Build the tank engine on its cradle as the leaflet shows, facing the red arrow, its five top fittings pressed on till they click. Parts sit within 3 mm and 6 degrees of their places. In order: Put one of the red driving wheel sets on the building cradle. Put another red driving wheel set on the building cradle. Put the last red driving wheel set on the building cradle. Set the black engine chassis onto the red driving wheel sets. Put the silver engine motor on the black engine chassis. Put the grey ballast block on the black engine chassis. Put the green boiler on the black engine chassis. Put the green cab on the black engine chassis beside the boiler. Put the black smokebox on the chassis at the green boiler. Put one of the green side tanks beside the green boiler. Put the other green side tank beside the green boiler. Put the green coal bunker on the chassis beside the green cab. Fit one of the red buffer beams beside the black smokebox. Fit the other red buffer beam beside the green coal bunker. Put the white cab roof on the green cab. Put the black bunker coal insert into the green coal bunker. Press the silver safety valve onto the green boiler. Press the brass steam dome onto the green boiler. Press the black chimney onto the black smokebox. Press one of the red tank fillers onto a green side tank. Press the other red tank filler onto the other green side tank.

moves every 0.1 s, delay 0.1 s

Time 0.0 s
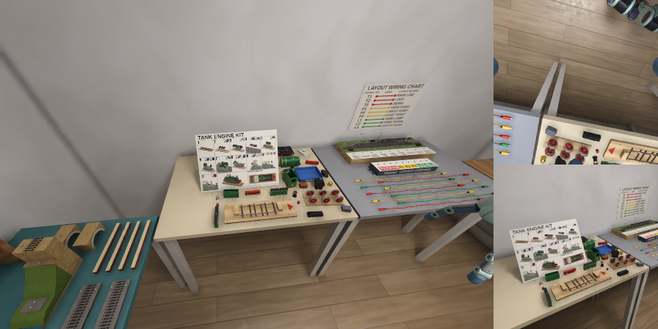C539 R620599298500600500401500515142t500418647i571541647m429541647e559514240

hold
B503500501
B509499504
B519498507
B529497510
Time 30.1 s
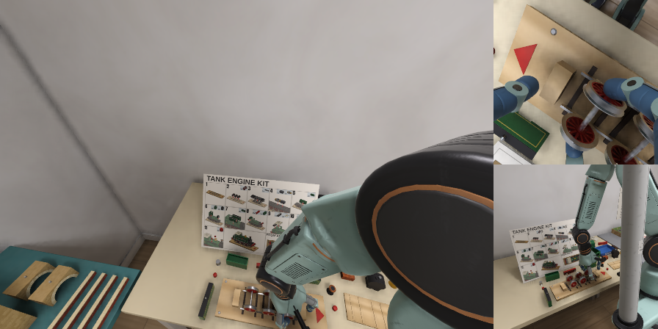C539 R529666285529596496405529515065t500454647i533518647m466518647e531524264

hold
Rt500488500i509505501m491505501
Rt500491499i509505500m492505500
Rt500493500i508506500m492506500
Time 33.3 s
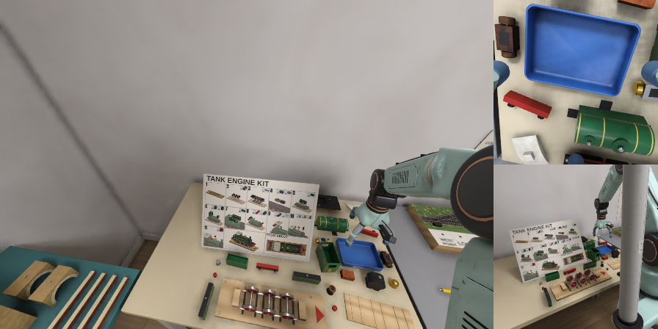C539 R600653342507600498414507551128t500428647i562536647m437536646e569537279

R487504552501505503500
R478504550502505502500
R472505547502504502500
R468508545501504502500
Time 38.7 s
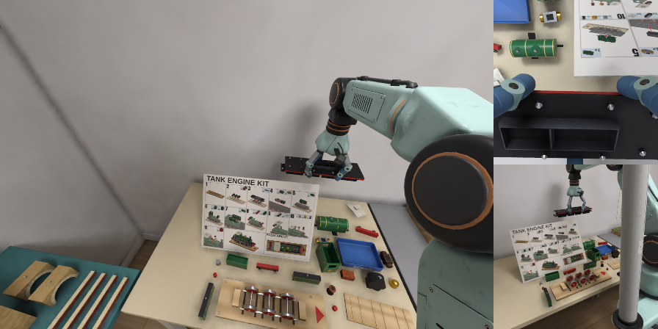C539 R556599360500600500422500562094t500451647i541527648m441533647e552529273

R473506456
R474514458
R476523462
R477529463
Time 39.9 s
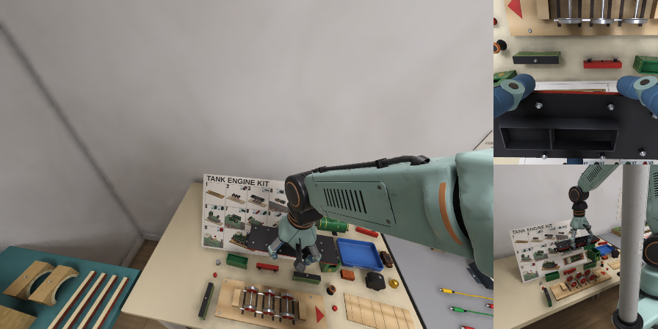C539 R523633306501600501422501563094t500451647i541527648m441533647e546513242

R478530464
R479528466
R482525471
R486521477
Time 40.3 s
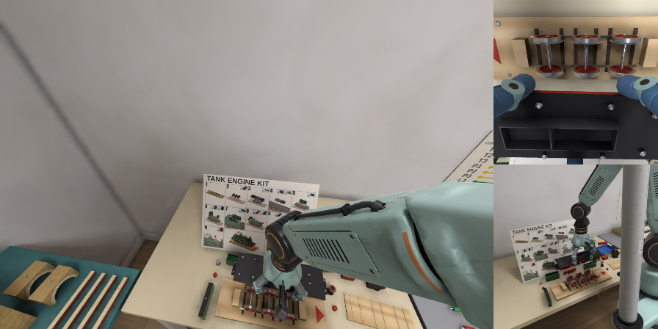C539 R514646290501600501422501563094t500451647i541527648m441533647e542514245

R490516484
R494511490
R497505495
R499501499500500500500
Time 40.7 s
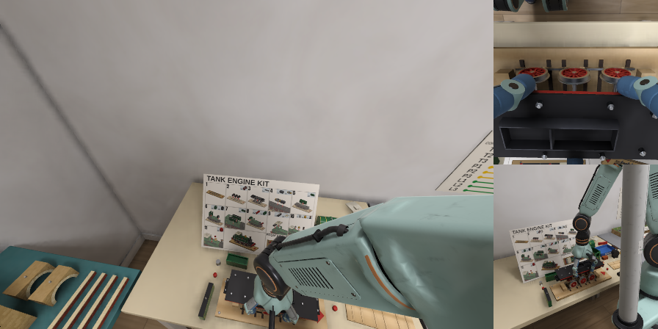C539 R510652284501600500422501563094t500451647i541527648m441533647e539515248

hold
hold
R500499500
R501501499500498500500
R501503498501497501500
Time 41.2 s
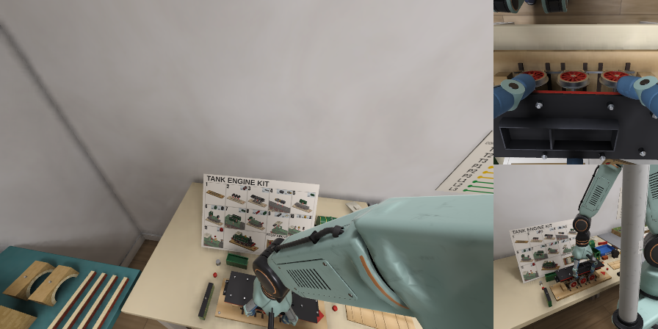C539 R510653283501600500422501563094t500451647i541527648m441533647e539516248

R501504498
R501504499500499500500
R501505500
R500505500
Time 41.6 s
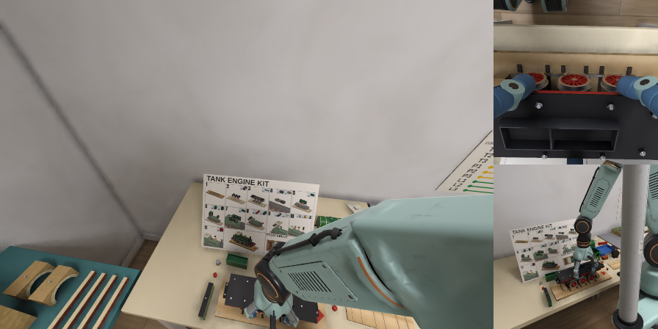C539 R510655283500600501420500561094t500451647i541527648m441533647e538516249

R500505499
R500504500
R500504500
R500505500
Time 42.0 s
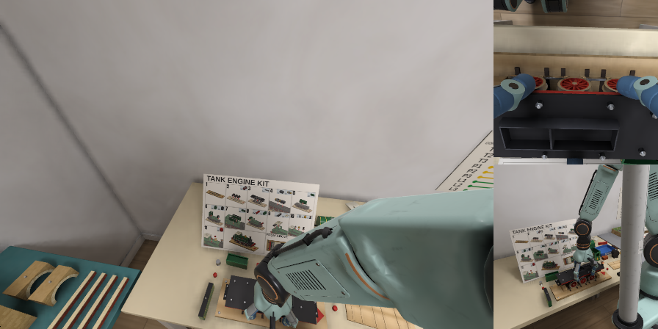C539 R510658283500600500420500560094t500451647i541527648m441533647e537517252

R500505500
R500504500
R500504500
R500505500
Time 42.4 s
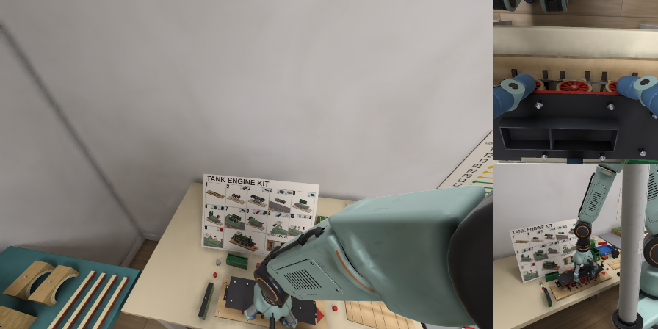C539 R510660283501600500420500560094t500451647i541527648m441533647e535519254

R500505500
R500504500
R500503500
R500502500
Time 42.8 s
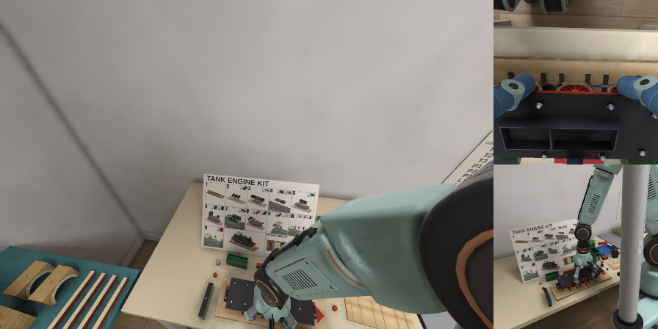C539 R510662283501600500420500560094t500451647i541527648m441533647e534520256

hold
hold
Rt500486500i512507500m495503500
Rt500480498i514508499
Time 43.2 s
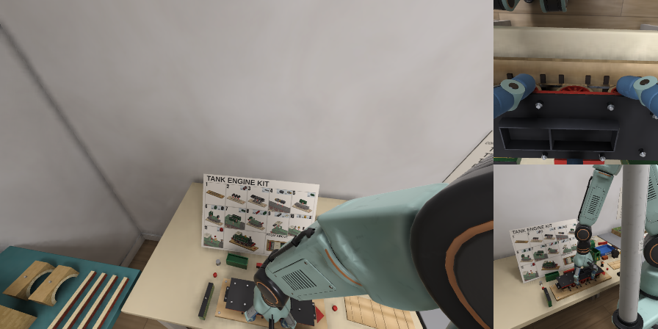C539 R510663283501600501420500560097t500449647i542527648m440533647e534520257

Rt500480498i514508499m495503500
R500501500t500487498i513506498
Rt500495500i509503499m500501499
Rt500498501i507502499
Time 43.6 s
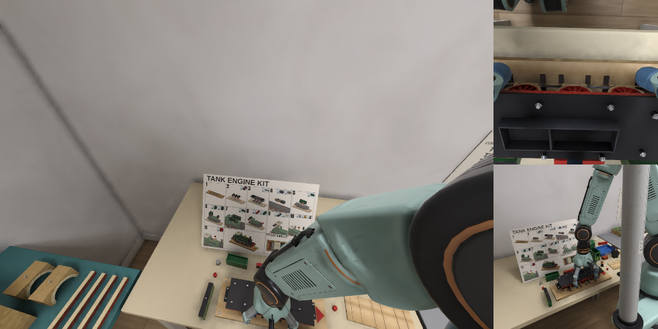C539 R510663283501600501420500560126t500429645i558536647m435536647e534520257

Rt500499501m501500499
Rt500499501i502500500
hold
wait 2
R500492500
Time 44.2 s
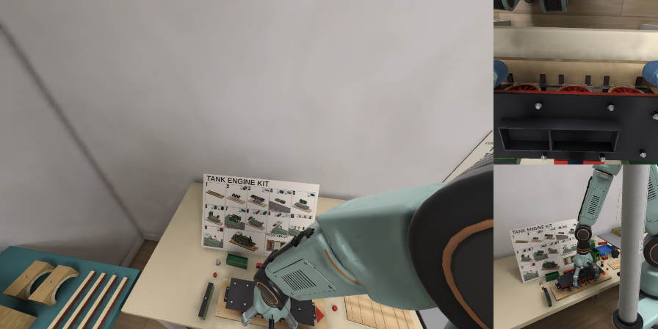C539 R510663283501600501420500560130t500427647i563537647m437536646e534520257

R500484500
R501483499
R500486500
R500491500
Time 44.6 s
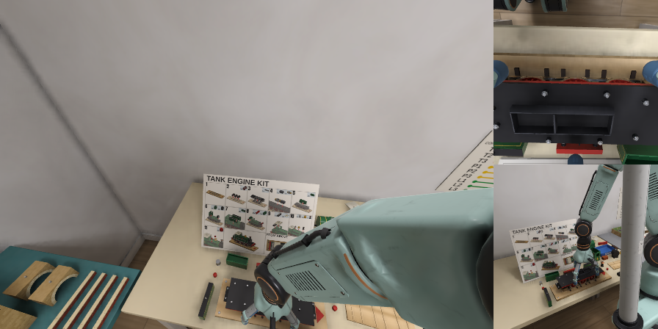C539 R510656283500600501420500560130t500427647i563536647m437536646e537517251

R500497500
hold
hold
Rt500512502i495497500m511494502
Rt500520504m514492503
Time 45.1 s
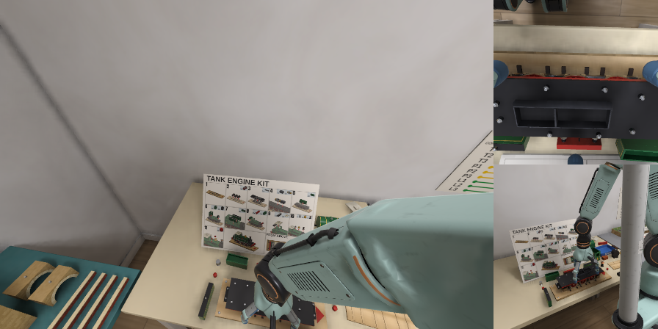C539 R511655283501600501420500560129t500427647i563536647m437536646e538516250

Rt500520503m514492502
Rt500520501i499499500m514492501
Rt500520500m513493500
Rt500520498m512493500
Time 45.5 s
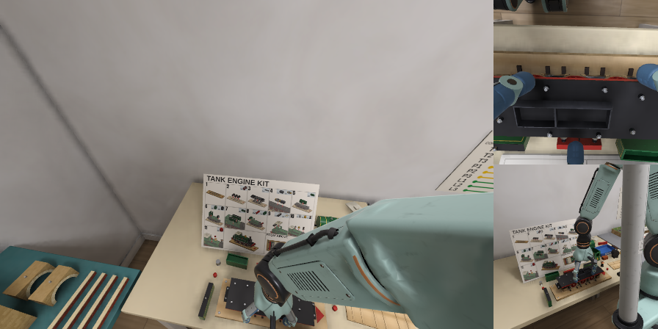C539 R511655283501600501420500560091t500456650i558534646m457525649e538516250

Rt500518498m510494500
Rt500516498m509495500
Rt500514498m509495500
Rt500511498m509495500
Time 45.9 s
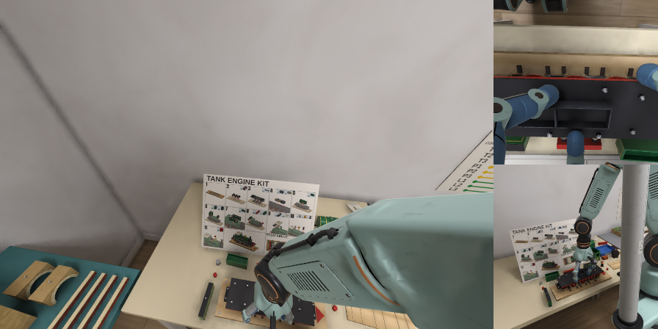C539 R511655283501600501420500560068t500478648i558534646m468518649e538516250

Rm509495500
Rm509495499
R501500501m510495498
R505497505500501500500m510495498
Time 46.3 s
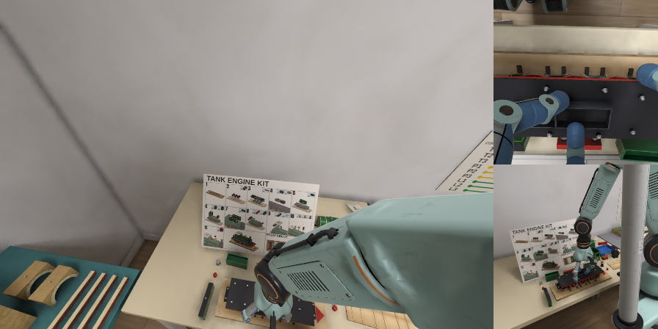C539 R511655283501600501420500560057t500484646i558534646m477513649e538516250

R512493510500502500500m508495498
R521491517499504500500m505497499
R527490523499505500500
R533490529499506499500
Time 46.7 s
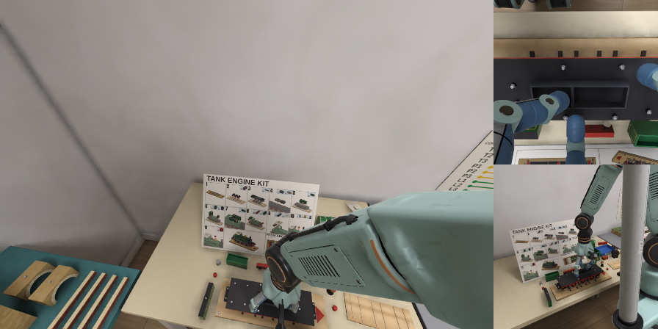C539 R519652290500600499424500565050t500484646i558534646m486508647e542516249

R537490532499507499500
R539490533499507499500
R539490533499507499500
R540490534499507498500
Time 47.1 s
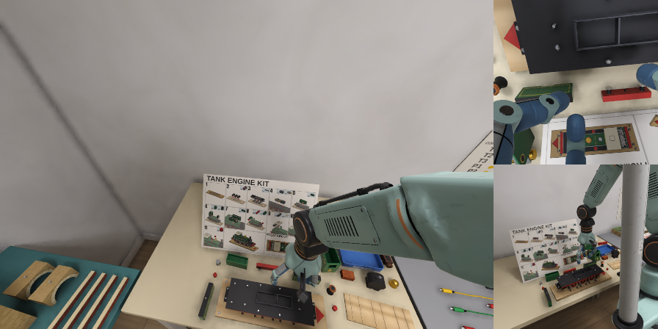C539 R535647304500600497431502572050t500484646i558534646m487508647e546517252

R540490534498507498500
R538490533498507499500
R539490534499507499500
R539490533499507498500
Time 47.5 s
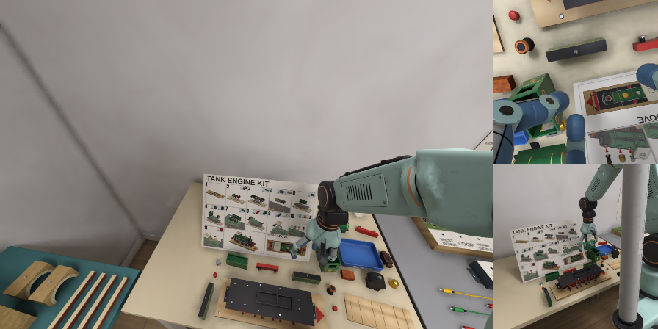C539 R553643319500600494439504579050t500484646i558534646m487508647e551520259

R539490533499507498500
R537491532499507498500
R535493530499506498500
R530500526499505499500
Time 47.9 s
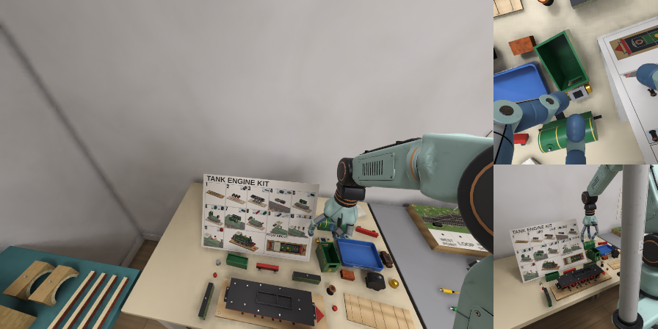C539 R569639333501600492447507585050t500484646i558534646m487508647e556526268

R525508521500504499500
R517519515500503499500
R510529509500502499500
R505538505
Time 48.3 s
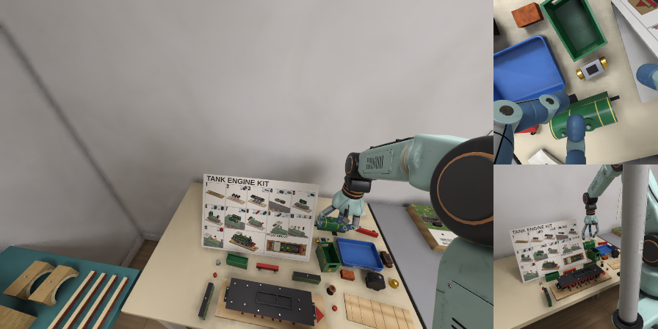C539 R577645340501600491451509587050t500484646i558534646m487508647e560531275

R503541503
R502537502
R501531501501501500500
R501522501
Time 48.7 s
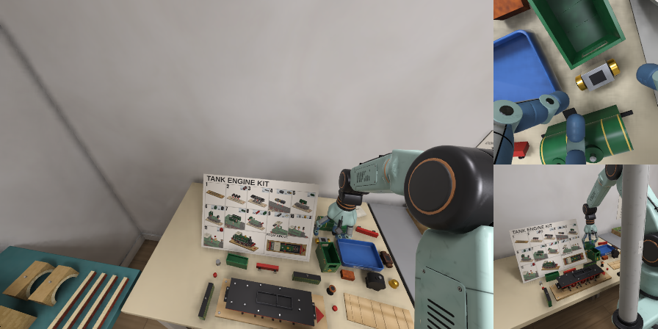C539 R578662341502600491452509587050t500484646i558534646m487508647e562539283

R501515500
R500507500
R500502500
hold
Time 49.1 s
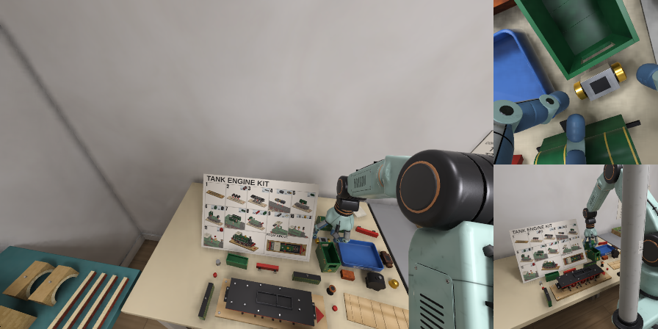C539 R578667342502600492453508588050t500484646i558534646m487508647e563543286

hold
R500505500
R500509500500501500500
R500511500
R501511500
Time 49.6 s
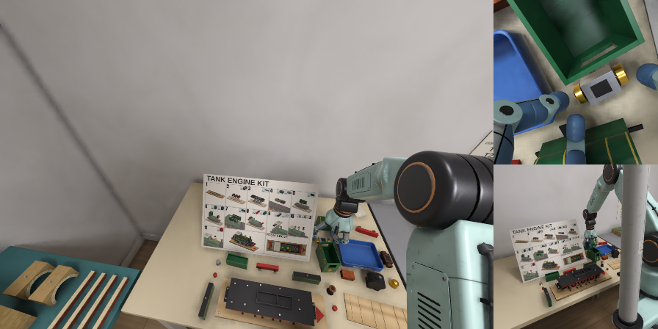C539 R578670341502600491453508588050t500484646i558534646m487508647e563544287

R501509500
R500506500
hold
hold
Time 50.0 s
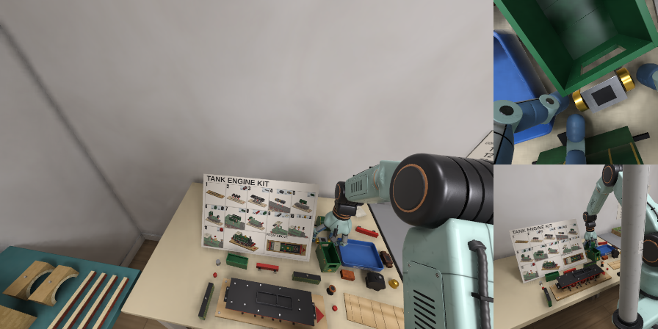C539 R579673341502600491453508588050t500484646i558534646m487508647e564546289

R500500500
hold
Rt500508500i492496500m507496499
Ri489494501
Rt500506500i490494501m507496499
Rt500503500i489493500m505497499
Rt500504499i487492500m507496497
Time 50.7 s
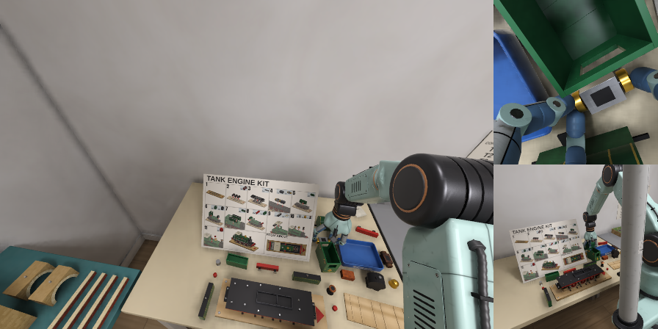C539 R579673341502600492453508588038t500490647i553531647m491505647e564546289

Rt500506498m510495496
Rt500508497m511495495
Rt500510495m513496493
Rt500510494m513497493
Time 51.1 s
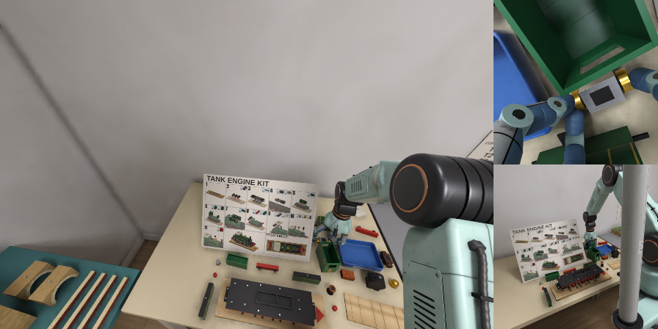C539 R579673342502600492453508588035t500491648i552530647m493503647e564546289

hold
hold
Rt500499501m501500499
Rt500498502m502499498
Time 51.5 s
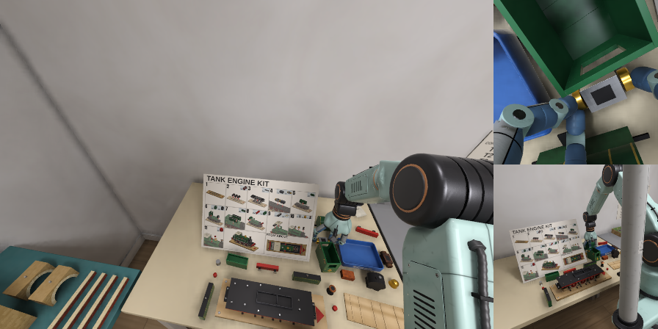C539 R579673341502600492453508588034t500493646i553530646m494503646e564546289

R500499500t500497501m502499497
R500492500m504499496
R499482499t500502498m505500497
R498469498t500508496m501500500
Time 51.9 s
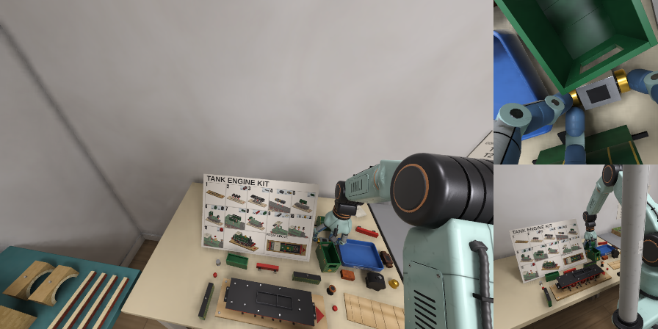C539 R579672341502600492453508588033t500488648i549528647m495502644e564545288

R497459498t500504499m499500502
R497454498t500502500m498500502
R498469498
R499490499499501500500
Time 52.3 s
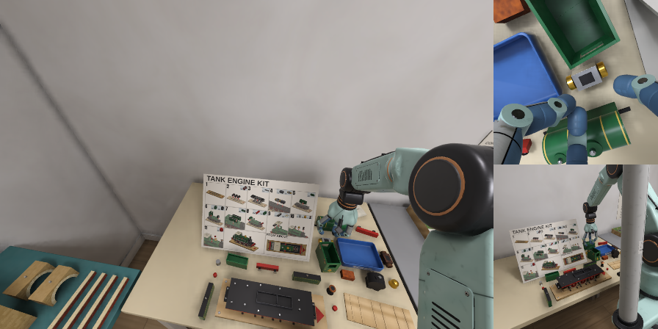C539 R578655341502600492453508588025t500491647i540523647m496504645e561536280

hold
hold
hold
Rt500493499i490494500m493502500
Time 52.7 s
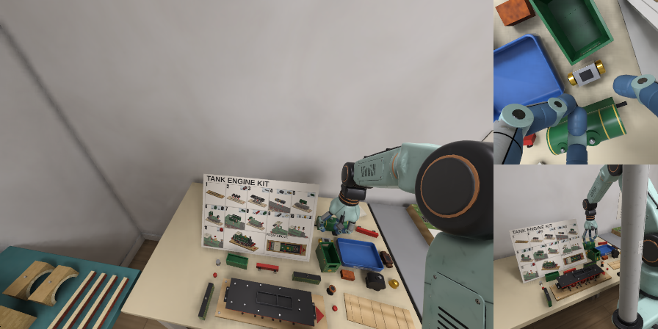C539 R577653340502600491454509588025t500491647i540523647m496504645e561535279

Ri490495500
Rt500493498i491495500
Rt500490500i491495500m493504501
Rt500491501m492505501
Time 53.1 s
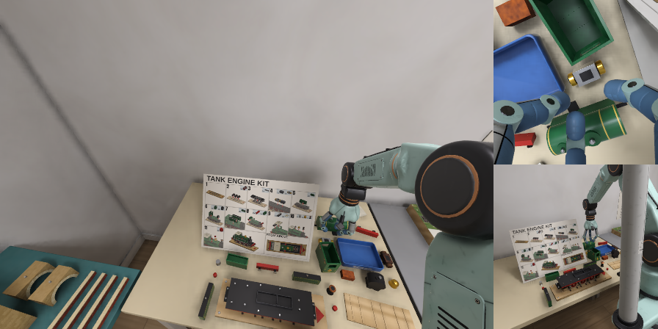C539 R577653340502600491454509588027t500484646i531518647m489506645e561535279

Rm492505501
Rm491505501
Rt500499500
hold
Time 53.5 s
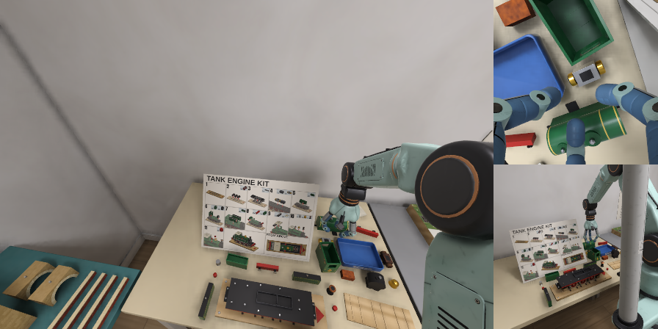C539 R577653340502600491454509588035t500476647i525515647m480512646e561535279

hold
hold
R500503500502501505500
R500508500503502511500
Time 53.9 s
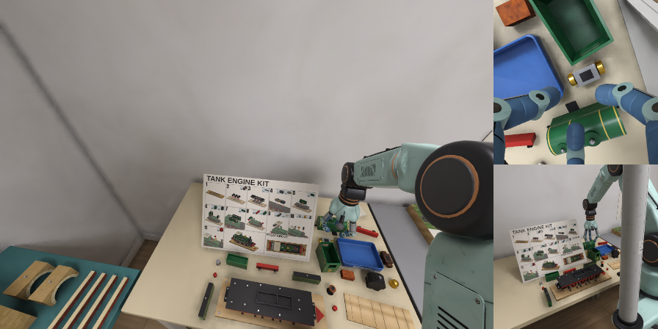C539 R577653340499600492454506589037t500475647i525514647m477513646e562535279

R501515499505503517500
R501520500506504521500
R501521500506504521500
R501520500505504519500
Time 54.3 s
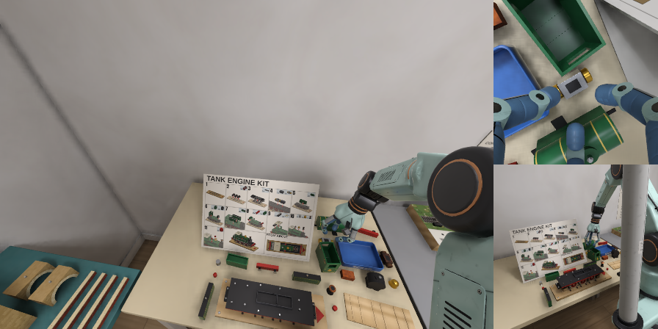C539 R576661341471596500460488591037t500475647i525514647m477513646e570540282

R501517500504503515500
R501513500503502511500
R500507500502501506500
hold
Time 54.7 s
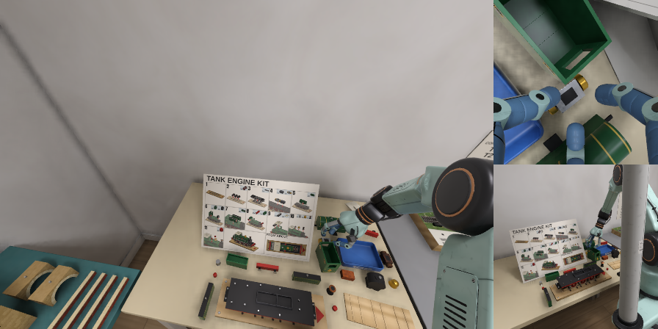C539 R576666341456589505466478591037t500475647i525514647m477513646e576545284

hold
hold
R498505500
R496510500
R495512500
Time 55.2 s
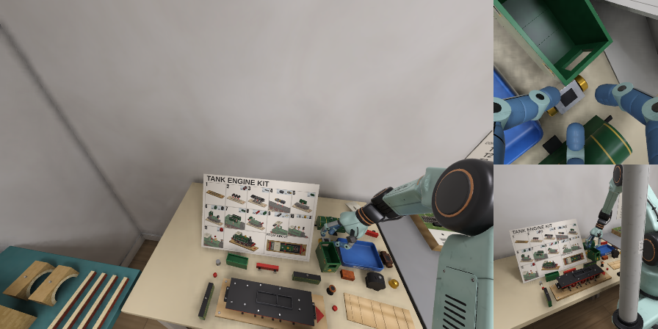C539 R576667341455589505466477591037t500475647i525514647m477513646e577546285

R495512500
R495509500
R497506500
R499503500
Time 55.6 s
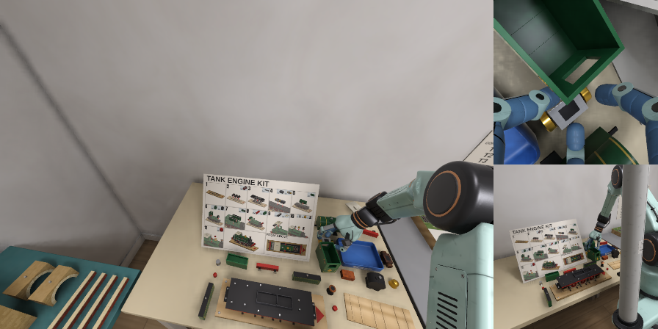C539 R574672341455589505466477591037t500475647i525514647m477513646e577549287

hold
hold
R500500500t500505500m504498501
hold
Rm504498501
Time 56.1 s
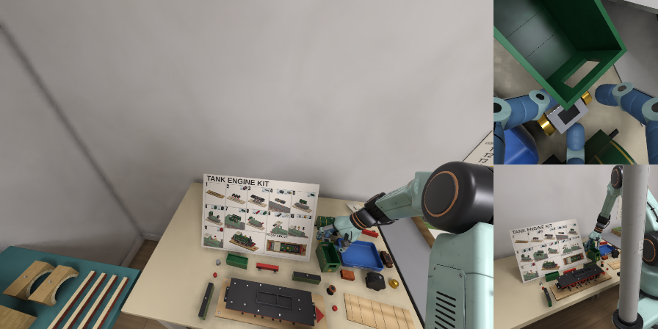C539 R573673341455589505466477591036t500476647i525514647m477513647e577549287

Rt500503500m505497501
Rt500504500
Rt500505499
Rt500506498m505496500
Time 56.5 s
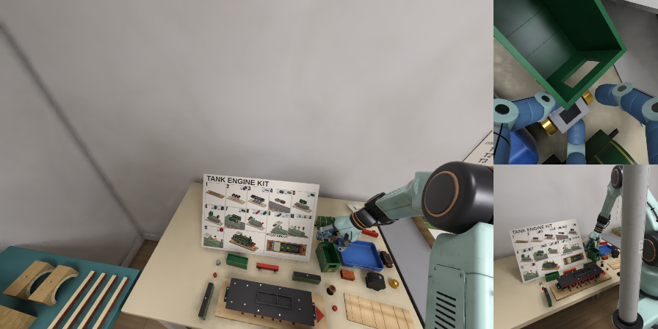C539 R573673341455589505466477591031t500480648i525514647m481512649e577549287

Rt500506497m505495499
Rt500505496
Rt500504496
hold
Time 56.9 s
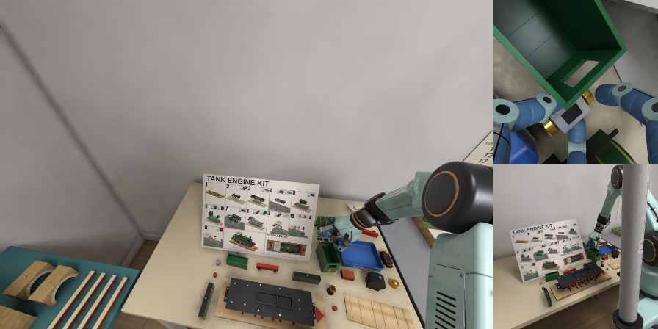C539 R573673341455589505466477591030t500482646i525514647m482513650e577549287

hold
R500492500
R500481500
R499469499
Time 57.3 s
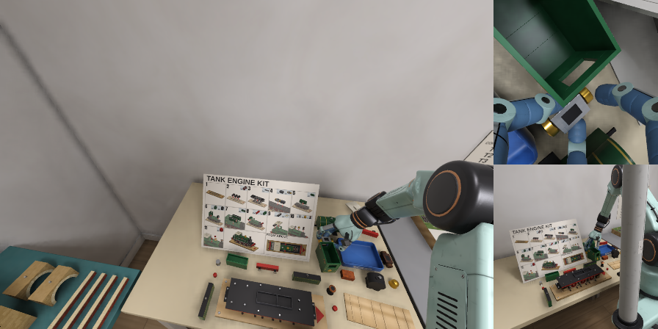C539 R573669341455589506466477591030t500482645i525514647m481512650e576547285

R498460498501498499500
R494455495503492497500
R488454492504487495500
R484454488506481493500
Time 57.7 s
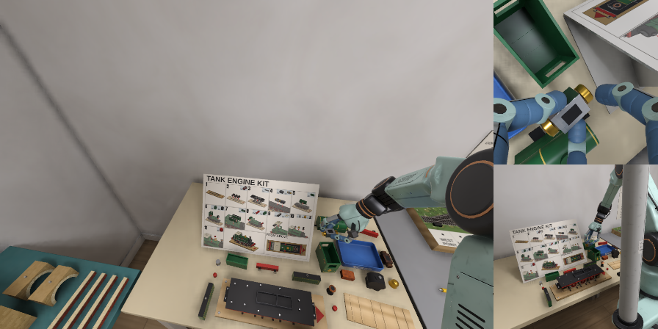C539 R571650339459591505456475586030t500482645i525514647m481512650e569534276

R480455485508475492500
R477465483508471491500
R474478481508468489500
R473490480507465489500
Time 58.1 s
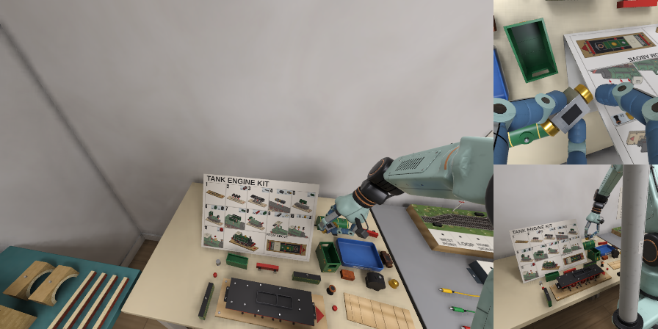C539 R563636332469595502425474561030t500482645i525514647m481512650e562525265

R473499480505464489500
R472505480504464490500
R472507480503464491500
R473508479502463491500
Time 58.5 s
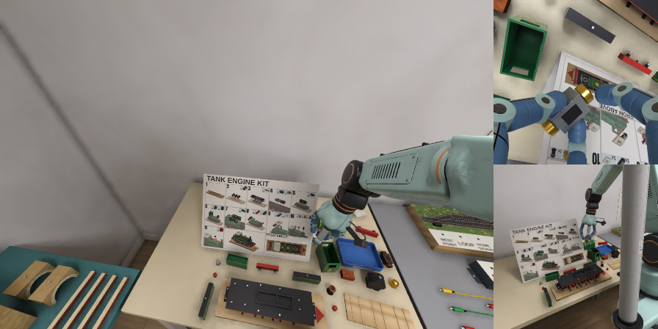C539 R549636322487599497401487503030t500482645i525514647m481512650e552519256

R473508480500464491500
R472509479498464491500
R472509479497463491500
R473508480496464492500
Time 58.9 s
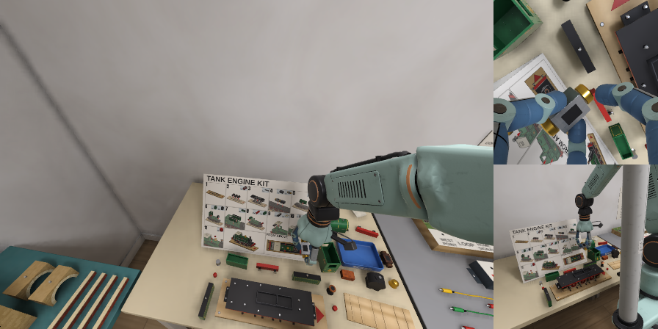C539 R538640312504600493414500449030t500482645i525514647m481512650e546517254

R473508480494464493500
R473509480493464494500
R472509480492464494500
R472509479490465494500
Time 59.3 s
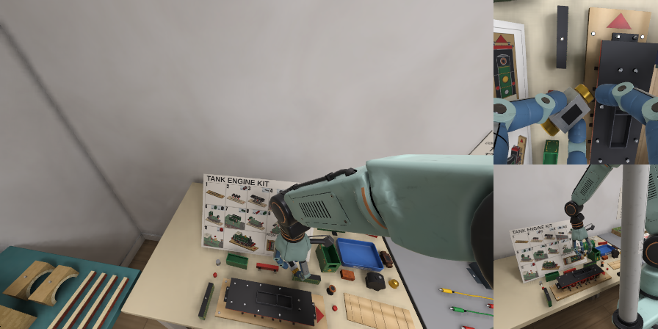C539 R528643304517598490448500414030t500482645i525514647m481512650e542518255

R473509480488465494500
R474509480487466494500
R476508482487470495500
R479508484488474497500
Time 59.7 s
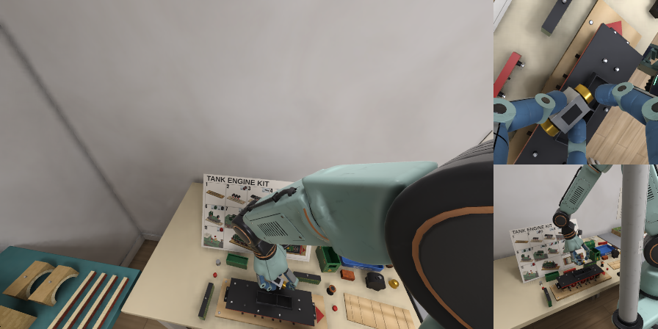C539 R516647295533593486498486401030t500482645i525514647m481512650e532521259

R483507487490479498500
R487506491492485498500
R491506494494490499500
R496503497497495500500
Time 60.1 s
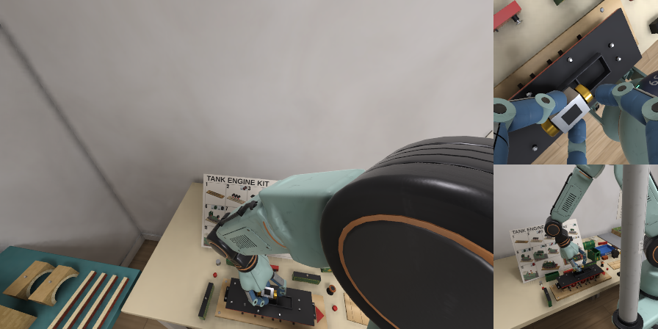C539 R510650290542589484526471408030t500482645i525514647m481512650e523525262

hold
hold
R500500500
hold
R501502500497501500500
